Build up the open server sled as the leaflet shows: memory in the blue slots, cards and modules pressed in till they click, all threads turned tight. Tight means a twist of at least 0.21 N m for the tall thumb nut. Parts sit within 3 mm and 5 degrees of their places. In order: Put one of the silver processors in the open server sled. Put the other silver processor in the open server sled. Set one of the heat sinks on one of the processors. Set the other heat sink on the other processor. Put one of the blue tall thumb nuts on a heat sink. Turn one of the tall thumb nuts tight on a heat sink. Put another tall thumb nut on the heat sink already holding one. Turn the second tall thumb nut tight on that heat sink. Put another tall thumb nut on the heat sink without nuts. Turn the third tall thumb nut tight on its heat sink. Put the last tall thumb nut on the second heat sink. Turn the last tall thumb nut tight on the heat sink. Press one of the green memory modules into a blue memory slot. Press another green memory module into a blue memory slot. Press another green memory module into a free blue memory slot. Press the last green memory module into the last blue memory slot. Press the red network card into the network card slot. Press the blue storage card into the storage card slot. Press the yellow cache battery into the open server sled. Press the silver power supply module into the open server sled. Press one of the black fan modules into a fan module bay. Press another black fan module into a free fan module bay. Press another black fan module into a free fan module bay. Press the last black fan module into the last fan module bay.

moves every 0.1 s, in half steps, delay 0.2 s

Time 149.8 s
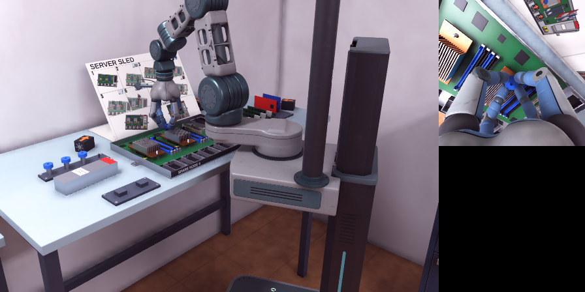C523 R455629611500600500579501561021t500480657i519500657m500520657r479500657e492521566

R500500500500534500500
hold
hold
hold
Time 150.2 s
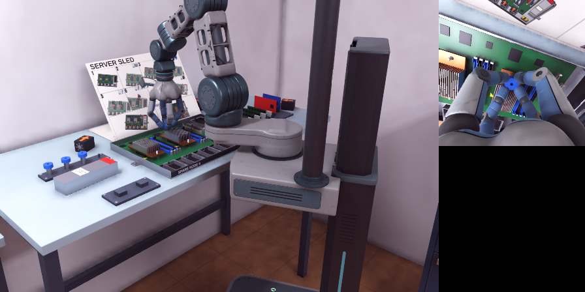C523 R455629611499600500595501531021t500480657i519500657m500520657r480500657e492521565

R500500500500518500500
R500500500499534498500
R500500500499528498500
hold
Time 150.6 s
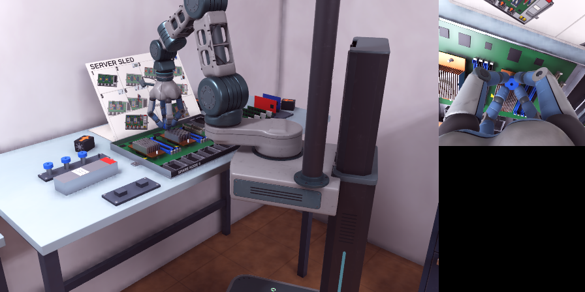C523 R455629611499600500596501527021t500480657i519500657m500520657r480500657e492521565

hold
Rt500506497i489500495m500489495r511500495
Rt500502499i496500498m500496498r504500498
Rt500499500i501500500m500501500r499500500
Rt500497500i503500500m500503500r497500500
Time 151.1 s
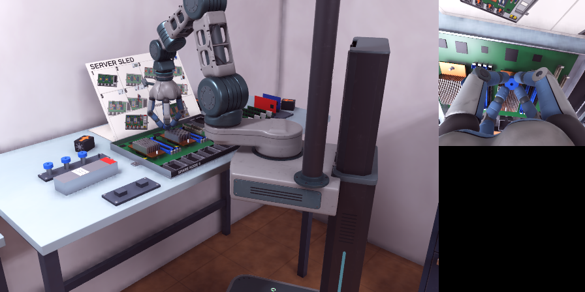C523 R455629611500600499599500516021t500480657i520500657m500520657r480500657e491522565

Rt500496500i504500500m500504500r496500500
hold
Ri504500500m500503500
Rt500498500r498500500
